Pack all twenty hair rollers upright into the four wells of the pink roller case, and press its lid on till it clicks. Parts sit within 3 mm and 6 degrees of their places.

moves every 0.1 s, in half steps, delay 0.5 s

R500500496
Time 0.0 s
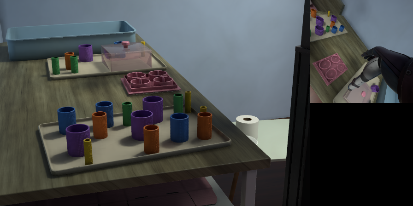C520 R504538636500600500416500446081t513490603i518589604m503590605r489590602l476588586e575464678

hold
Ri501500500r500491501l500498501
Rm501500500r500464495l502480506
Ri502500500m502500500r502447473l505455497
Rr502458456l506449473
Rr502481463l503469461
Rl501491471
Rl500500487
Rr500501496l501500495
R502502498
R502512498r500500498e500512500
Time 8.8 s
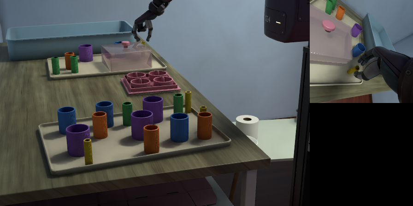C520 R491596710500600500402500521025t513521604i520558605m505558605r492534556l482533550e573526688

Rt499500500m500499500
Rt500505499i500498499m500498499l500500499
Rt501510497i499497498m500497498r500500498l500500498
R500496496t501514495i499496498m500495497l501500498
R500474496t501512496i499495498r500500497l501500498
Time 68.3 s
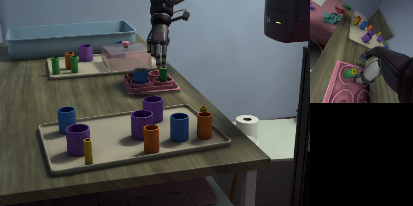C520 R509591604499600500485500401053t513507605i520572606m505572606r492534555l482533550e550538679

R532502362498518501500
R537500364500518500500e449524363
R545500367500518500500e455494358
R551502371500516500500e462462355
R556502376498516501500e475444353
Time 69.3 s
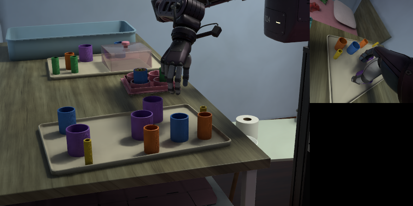C520 R523590530500600501454501411053t513507605i520572606m505572606r492534555l482533550e512547611

Re504508494
R502500499
hold
hold
hold
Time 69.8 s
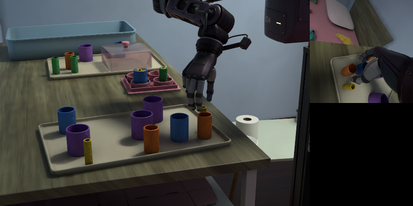C520 R533591511500600500446500416053t513507605i520572606m505572606r492534555l482533550e514540591

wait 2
R501512502t500505500i500496500m500495500
R501526502
R503534501t500505500m500494500
R504536498t500504500i500495500m500494500
R502524499t500504500i500495500m500494500
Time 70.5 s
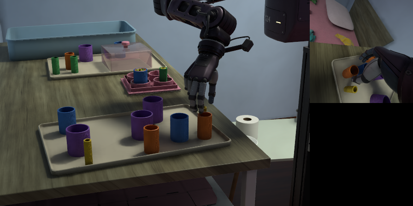C520 R533592510500600500446500416053t513507605i520572606m505572606r492534555l482533550e514541590

R502512499t500504500i500494500m500494500
Rt500504500i500494500m500494500
Rt500504500i500493500m500494500
Rt500504500i500493500m500494500
Rt500499500m500499499
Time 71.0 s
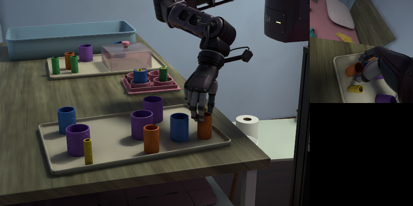C520 R533599510500600500446500416039t513513605i520565606m505563606r492534555l482533550e515546591

Rt500506499i499497499m500497498
Rt501512498i499496499m500495498r500500498l500500498
R500496500i499497499m500496499
R500474500t501511498r500500497
R499444503i499495498l501500498e491454500
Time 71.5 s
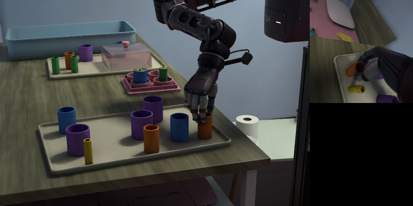C520 R533600510500600500446500416030t513515605i521558606m505557606r492534555l482533550e515547591

R491414513m500495498r499500498e483408512
R478402530502496499500e481402535
R456428564502492499500r500500498l500500498
R437468594500490500500t500512498i499494499m500495498r500500498
R430492613500488500500t501513497m500494498r500500498l500500498
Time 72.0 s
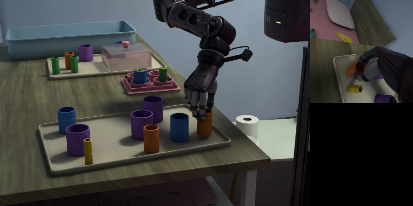C520 R533596510500600500446500416029t513516605i520558606m505557606r492534553l482533548e515545591

R435498618502486499500r500501498l500501498
R445498621502486499500
R454498622500488500500
R463498627500488500500
R471498630502486499500r500501499l500501499
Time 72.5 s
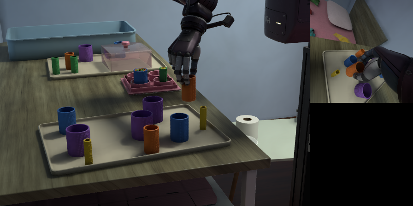C520 R520580529499600500452500412029t513516604i520558605m505557605r492534550l482533545e510529614

R480496630502486499500
R489496630502486499500
R498498631502488499500
R506498629502488499500
R513498620502488499500
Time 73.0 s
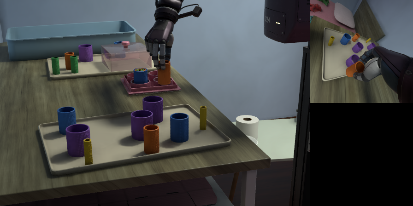C520 R508580563500600500463499407029t513516604i520558605m505557605r492535548l482534543e521528651

R515500605502490499500
R513506573502492499500
R509512544
R505510520
Rt500513498r499501499
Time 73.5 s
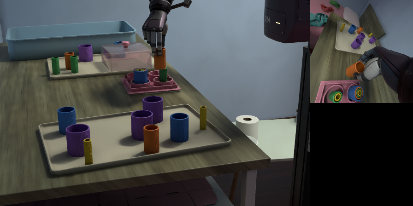C520 R508579597499600499474499403029t513516604i520558605m505557605r492536547l482535543e545529677

R500500500502498499500
R499500498
hold
R501500497
hold
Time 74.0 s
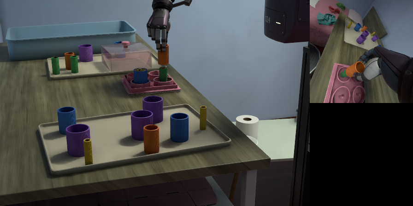C520 R510580609500600500478500403029t513516604i520558605m505557605r492536547l482535543e555530683

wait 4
R501502497
R501506497
R500510496498500501500
R500510496
R500510496
R501512497
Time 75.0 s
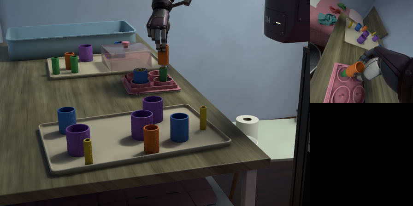C520 R510581609500600500478500402029t513516604i520558605m505557605r491536547l482535543e555530682

R501512497
R502510499
R502510499
R501512497
R501512497
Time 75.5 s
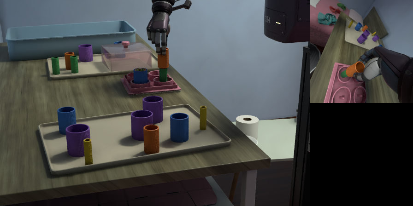C520 R510583609500600499478499402029t513516604i520558605m505557605r491536547l482535543e554531682

R499512498
R500510500
R501510497
R501510497
R501512497
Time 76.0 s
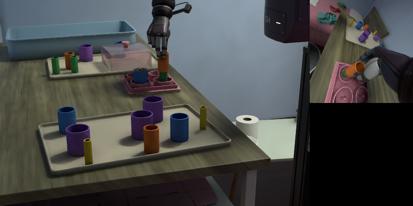C520 R510587609499600499478499402029t513516604i520558605m505557605r491536547l482535543e554531682

R502512499
R502512499
R499510498
R499510498
R501510497
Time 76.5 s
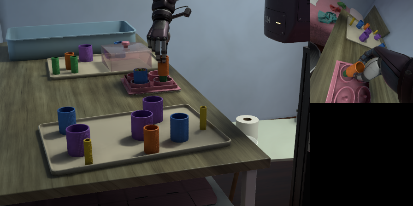C520 R510590609500600499478499402029t513516604i520558605m505557605r491536547l482535543e553532682

R501512497m500495499
R501512497
R502510499e496494500
R502510499
R501510497
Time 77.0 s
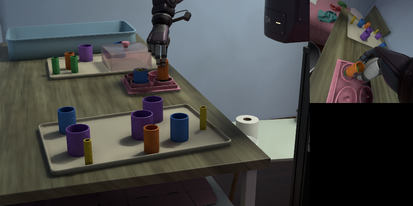C520 R509593609499600499478499402029t513516604i520558605m505557605r491536547l482535543e553533682

R501512497
R499510498
R502510499
hold
hold
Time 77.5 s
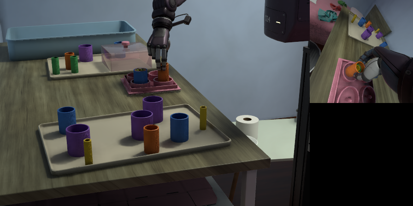C520 R510596609500600499478499402029t512517604i520558606m505558606r491536547l482535543e552532681

hold
R499502498t501508499i500495499m500496499
Rt500502500i500499500m500499500
R501502497t500499500i500502500m500502500
Rt500497500i499504500m500504500
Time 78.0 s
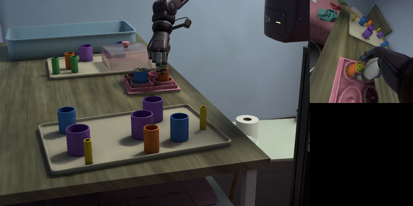C520 R510598609500600499478499402029t512517604i520558606m505558606r491536547l482535543e551533681

Rt500494500i500508500m500509500r500500501l500500501
Rt500492500i500509500m500510500r500499504l500499503
Rt500496500r500499503l501498503
Rt500499500i500503500m500503499r500498505l501499504
Rt500501500m500500499r500500503
Rr500501503l500500502
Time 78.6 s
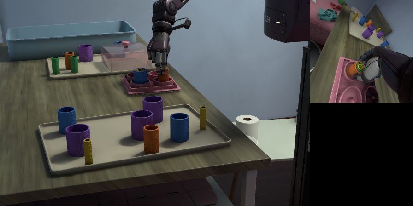C520 R510599609500600499478499402037t512513605i520563606m505562606r491536547l482535543e551533681

R501494497t500495500i500506500m500506500r500500502l500500501
R501472497t500493500i500508500m500508500l500500501
R499450487l500500501
R498452446r500499501l500500501
R497466401l500500501
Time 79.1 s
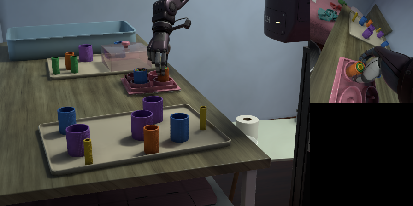C520 R510599609500600499478499402047t512509605i520569606m505569605r491535553l482533548e551533681

R497484372
R498496365r500500501e400498416
R502500363l501500501e404494405
R506500363
R510502362
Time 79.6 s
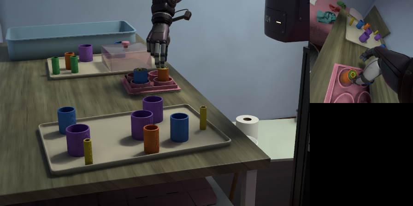C520 R509590601499600499478499402062t512503605i520577606m505577605r491534555l482533549e549532680

R512502363500502500500
R514502362
R518502365
R521502363e474510365
R525502366e486508368
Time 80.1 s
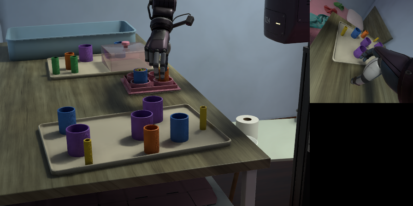C520 R509589562500600500478500402062t512502605i520577606m505577605r491534556l482533550e520532650

R525502377e498510380
R524504393e507508394
R517510422e510510421
R512514453
R505512478
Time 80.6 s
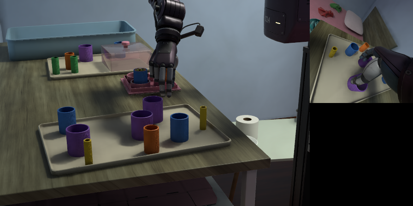C520 R513589530501600500478501403062t512502605i520577606m505577605r491534556l482533550e511534622

hold
hold
hold
hold
hold
